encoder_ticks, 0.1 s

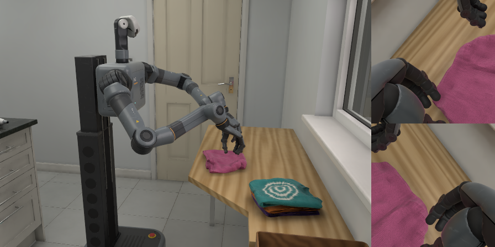R joints 30 32 -37 105 30 -76 27, 595 -94 104, -6 -3 -100, 92 38 -6, 30, tips 17 24 124, 26 69 125, 6 70 124, -15 70 121. L joints 56 58 -72 110 47 -55 52, 587 96 104, -7 2 -100, -92 39 8, 29, tips 16 -24 123, 26 -70 125, 6 -70 124, -15 -70 121. Torso joints 678. Base. Camera 576 -1524 614, -13 96 -26, 99 14 0
2390,2410,1630,3243,2386,1183,2359,30,17,24,124,26,69,125,6,70,124,-15,70,121,2686,2704,1228,3302,2579,1426,2636,29,16,-24,123,26,-70,125,6,-70,124,-15,-70,121,678,0,0,2048

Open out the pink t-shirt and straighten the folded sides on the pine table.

2321,2436,1634,3328,2342,1197,2382,29,17,24,124,25,70,125,6,70,124,-15,70,121,2635,2748,1237,3382,2493,1431,2701,29,16,-24,123,25,-69,125,6,-69,124,-14,-69,121,678,0,0,2048
